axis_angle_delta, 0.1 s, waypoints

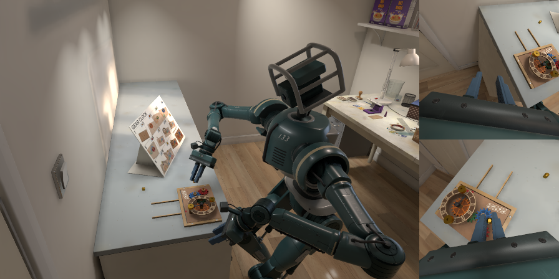R 436 -89 80, 48 44 -76, 68 -73 0, 13. L 428 270 115, 58 -34 -74, -51 -86 0, 32. Base. Camera 595 893 836, -19 -85 -49, -98 21 2

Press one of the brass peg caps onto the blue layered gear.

right position: 0.3 2.9 -0.7; rotation: 0.56 -0.31 0.77 0.4; gripper: 0.0
left position: 0.0 0.0 0.0; rotation: -0.45 -0.53 -0.72 0.7
base: 0.0 0.1 0.0
